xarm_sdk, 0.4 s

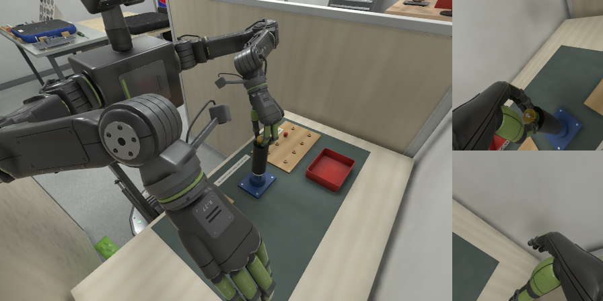R 653 -245 310, 0 0 -100, 100 0 0, 96, tips 15 -12 123, 21 106 124, 4 106 125, -13 107 122, -28 104 102. L 479 113 212, 0 -1 -100, -94 33 0, 22, tips 15 -28 124, 23 -64 125, 6 -66 125, -10 -41 57, -21 -41 52. Base. Camera 739 -344 645, -49 55 -68, 77 64 -3
right.set_servo_cartesian([653.4, -244.7, 310.0, -179.8, 0.0, 90.0])
right.set_gripper_position(850)
right.move_thumb(14.9, -12.0, 123.1)
right.move_index(21.1, 105.7, 124.2)
right.move_middle(3.9, 106.3, 125.3)
right.move_ring(-12.6, 106.7, 121.6)
right.move_little(-28.2, 104.4, 102.2)
left.set_servo_cartesian([479.4, 113.2, 212.4, -179.9, -0.3, -109.2])
left.set_gripper_position(193)
left.move_thumb(15.3, -28.0, 124.2)
left.move_index(23.3, -64.2, 125.2)
left.move_middle(6.2, -65.5, 124.9)
left.move_ring(-9.5, -41.1, 57.1)
left.move_little(-21.4, -40.5, 52.3)
base.move(0.0, 0.0, 0.0)

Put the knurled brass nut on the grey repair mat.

right.set_servo_cartesian([653.5, -244.7, 309.9, -179.9, 0.0, 90.0])
left.set_servo_cartesian([479.7, 112.6, 219.6, -179.9, -0.3, -109.2])
left.set_gripper_position(62)
left.move_thumb(15.5, -38.0, 121.0)
left.move_index(22.5, -59.6, 124.0)
left.move_middle(6.1, -60.1, 123.0)
left.move_ring(-10.6, -42.0, 56.4)
left.move_little(-21.7, -42.2, 50.7)
base.move(0.2, 0.0, 0.0)
